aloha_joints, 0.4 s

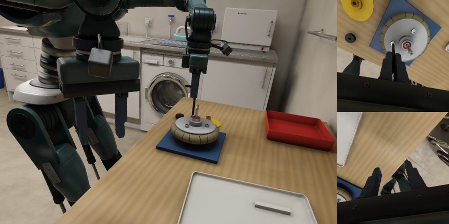R joints 72 96 -77 125 -92 85 -100, 307 -410 183, 0 0 -100, -77 -64 0, 49. L joints 94 6 -104 86 -85 76 -94, 435 -44 153, 0 -1 -100, 12 -99 1, 5. Torso joints 438. Base. Camera 463 -737 371, -14 91 -38, 98 17 6
[1.640, 0.103, -1.819, 1.504, -1.482, 1.324, -1.638, 0.05, 1.251, 1.678, -1.351, 2.188, -1.601, 1.476, -1.745, 0.44, 0.438, 0.000, 0.000, 0.000]

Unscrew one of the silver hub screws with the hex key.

[1.620, 0.115, -1.794, 1.504, -1.501, 1.351, -2.430, 0.00, 1.251, 1.678, -1.352, 2.188, -1.601, 1.475, -1.745, 0.44, 0.438, 0.000, 0.000, 0.000]
